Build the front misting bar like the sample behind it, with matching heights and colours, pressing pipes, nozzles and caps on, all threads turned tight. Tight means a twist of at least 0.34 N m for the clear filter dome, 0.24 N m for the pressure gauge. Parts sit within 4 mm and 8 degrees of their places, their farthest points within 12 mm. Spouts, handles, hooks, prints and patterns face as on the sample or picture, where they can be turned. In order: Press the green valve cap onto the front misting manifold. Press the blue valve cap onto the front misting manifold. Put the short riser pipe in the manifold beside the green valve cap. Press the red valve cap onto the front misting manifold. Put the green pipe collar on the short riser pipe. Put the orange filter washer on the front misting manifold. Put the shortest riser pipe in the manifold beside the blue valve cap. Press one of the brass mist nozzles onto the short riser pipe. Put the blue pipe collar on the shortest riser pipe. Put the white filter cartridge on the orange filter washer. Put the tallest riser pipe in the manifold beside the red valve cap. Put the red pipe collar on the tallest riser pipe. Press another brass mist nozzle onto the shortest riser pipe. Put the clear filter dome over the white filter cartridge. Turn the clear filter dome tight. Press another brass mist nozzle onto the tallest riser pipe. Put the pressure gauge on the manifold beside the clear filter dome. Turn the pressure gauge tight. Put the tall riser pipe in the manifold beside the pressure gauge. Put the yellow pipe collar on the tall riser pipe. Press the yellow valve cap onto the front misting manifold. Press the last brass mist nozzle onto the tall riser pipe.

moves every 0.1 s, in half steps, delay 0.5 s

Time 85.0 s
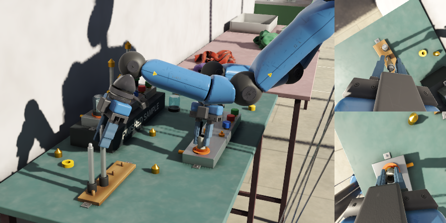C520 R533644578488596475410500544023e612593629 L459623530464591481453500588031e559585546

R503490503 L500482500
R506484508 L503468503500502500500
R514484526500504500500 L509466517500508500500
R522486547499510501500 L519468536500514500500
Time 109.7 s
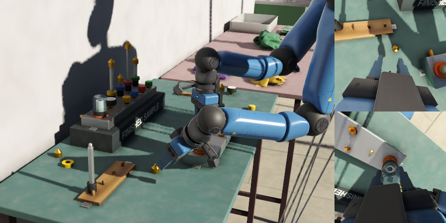C520 R534633579500600500537500407045e602583620 L504644545451577541565500576042e608607547

R500510500
hold
R500506500
hold
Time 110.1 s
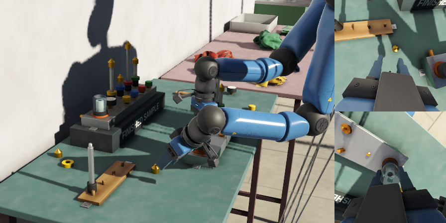C520 R534639579500600500537500407045e602583620 L504644545451577541565500576042e608607547

hold
R500504500500514500500
R500502500500536500500
R500502500500566500500
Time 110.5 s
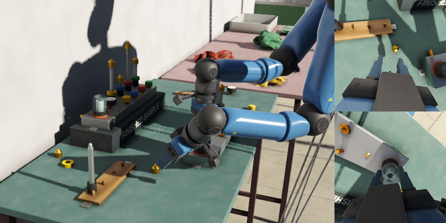C520 R534640579500600500537500407045e602583620 L505644545451577541565500576042e608607547

R500502500500594500500
R500502500500606500500
R500502500500608500500
R500502500500610500500
R500502500500610500500
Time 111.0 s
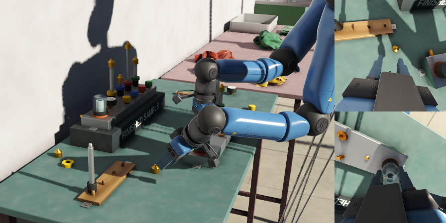C520 R534640579500600500519500402045e602583620 L504644545451577541565500576042e608607547

R500502500500608500500
R500502500500608500500
R500502500500610500500
R500502500500610500500
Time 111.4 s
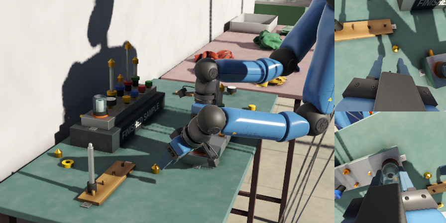C520 R534640579500600500444500417045e603584620 L504644545451577541565500576042e608607547

R500502500500608500500
R500502500500608500500
R500502500500610500500
R500500500500610500500
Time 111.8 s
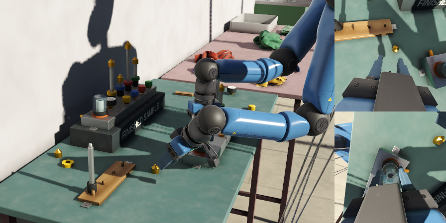C520 R534640579500600500401500485045e603584620 L504644545451577541565500576042e608607547

R500500500500608500500
R500500500500608500500
R500500500500608500500
R500500500500608500500
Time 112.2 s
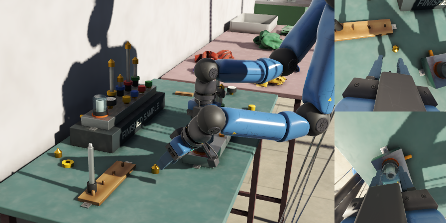C520 R534640579500600500429500570045e603584620 L504644545451577541565500576042e608607547

R500500500500608500500
R500500500500608500500
R500500500500606500500
R500500500500606500500
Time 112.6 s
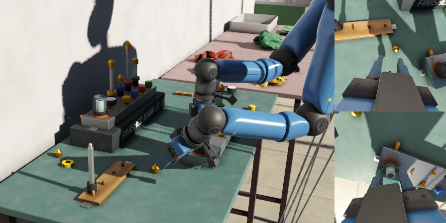C520 R534640579500600500493500600045e603584620 L504644545451577541565500576042e608607547

R500500500500608500500
R500500500500608500500
R500500500500608500500
R500500500500608500500
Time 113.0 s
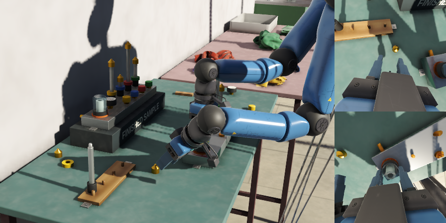C520 R534641579500600500568500573045e603584620 L504644545451577541565500576042e608607547

R500500500500606500500
R500502500500600500510
R500500500500564500508
hold
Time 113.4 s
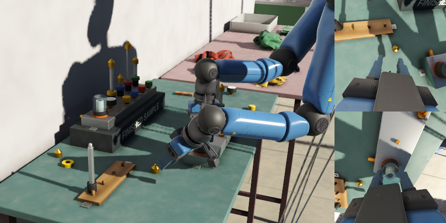C520 R534641579500600500600500500045e603584620 L504644545451577541565500576042e608607547

hold
R500500500500492500500
R500500500500454500500
R500500500500414500500
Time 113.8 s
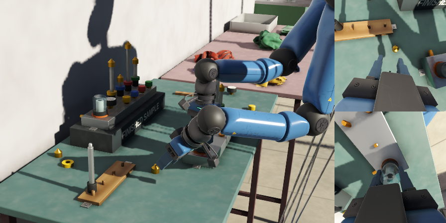C520 R534641579500600500573500432045e603584620 L504644545451577541565500576042e608607547

R500500500500396500500
R500500500500392500500
R500498500500390500500
R500498500500390500500
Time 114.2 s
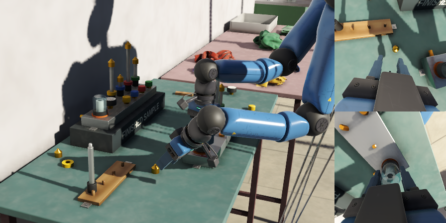C520 R534641579500600500575500434053e603584620 L504644544451577541565500576042e608607547

R501500501500392500500
R501500501500392500500
R500500500500392500500
R500500500500392500500
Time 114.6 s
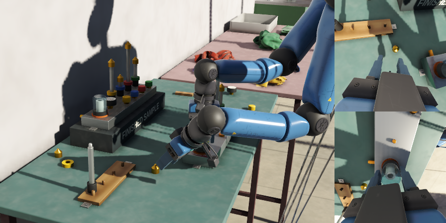C520 R534641579500600500600500507053e602583620 L504644545451577541565500576042e608607547

R500500500500392500500
R500500500500392500500
R500498500500392500500
R500498500500392500500
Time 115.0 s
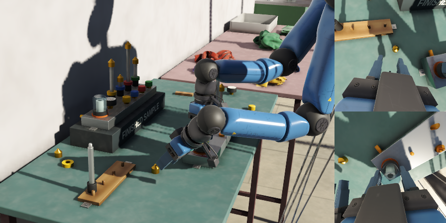C520 R534641579500600500562500578053e603584620 L504644545451577541565500576042e608607547

R500500500500392500500
R501500501500392500500
R500500500500392500500
R501500499500392500500
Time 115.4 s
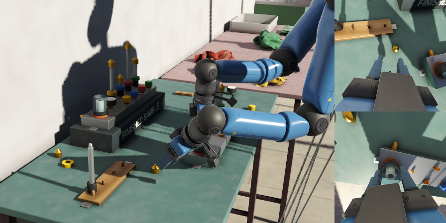C520 R534641579500600500485500599053e603584620 L504644544451577541565500576042e608607547

R501498499501392501500
R500498500501392501500
R501500501500392500500
R501500501500392500500
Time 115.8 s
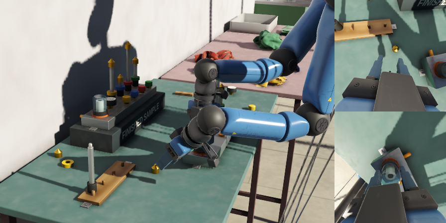C520 R534641579500600500417500556053e603584620 L504644545451577541565500576042e608607547

R500500500500392500500
R500500500500392500500
R500498500500392500500
R500498500500392500500
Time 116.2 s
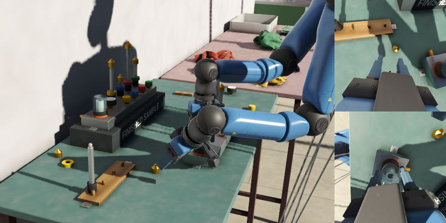C520 R534641579500600500403500477053e603584620 L504644544451577541565500576042e608607547

R500500500500390500500
R500500500500398500500
R500498500500438500500
hold
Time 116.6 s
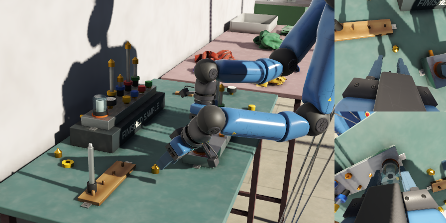C520 R534641579500600500451500413053e603584620 L504644545451577541565500576042e608607547

hold
R500500500500500500500
hold
R500500500500500500487
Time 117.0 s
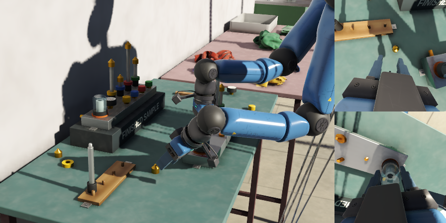C520 R534641579500600500525500403053e602583620 L504644545451577541565500576042e608607547

hold
hold
hold
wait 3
R501500501499500501494
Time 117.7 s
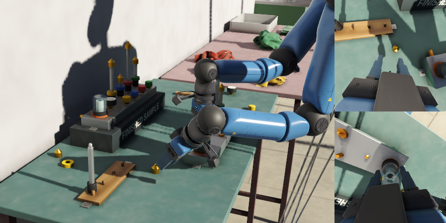C520 R534641579500600500529500404053e602583620 L504644545451577541565500576042e608607547

hold
hold
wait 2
R500500500500546500500
R500500500500592500500
